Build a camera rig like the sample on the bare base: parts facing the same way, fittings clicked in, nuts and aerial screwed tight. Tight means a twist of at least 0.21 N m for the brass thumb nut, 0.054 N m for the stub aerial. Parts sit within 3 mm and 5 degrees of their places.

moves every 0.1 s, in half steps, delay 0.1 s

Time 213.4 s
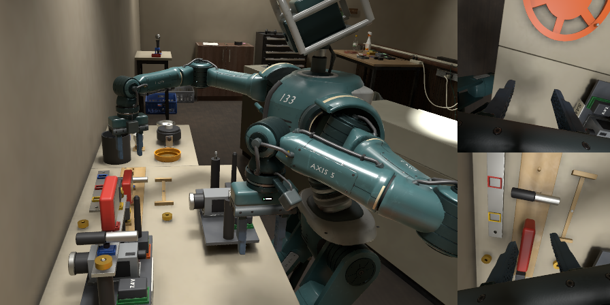C521 R426624553501600500585499552050e478566606 L520610412500600499402500480057e584573378

R391576544499532502500
R413590535501532503500
R433598524501530503500
R460584512501522503500
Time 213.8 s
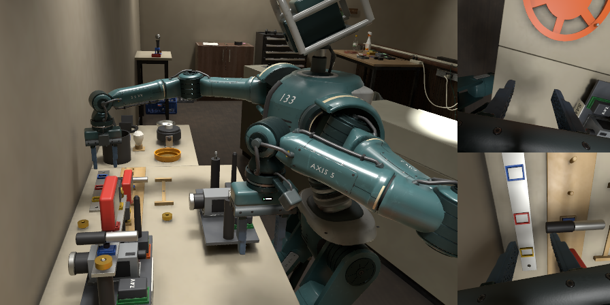C521 R403642563501600500596499528050e471577589 L520611412500600499402500480057e584573378

R482558503499512502500
R495528496
R499510497
hold
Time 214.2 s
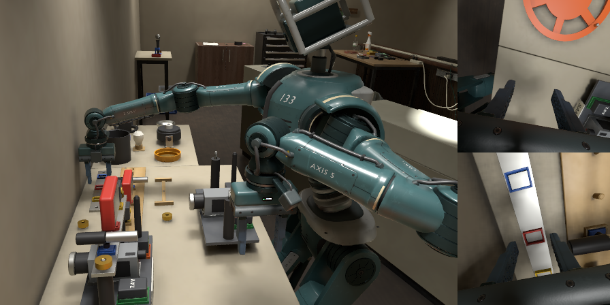C521 R399652564501600500598499520050e470581584 L520610412500600499402500480057e584573378

hold
R500516500
R501530503499500502500
R501534503
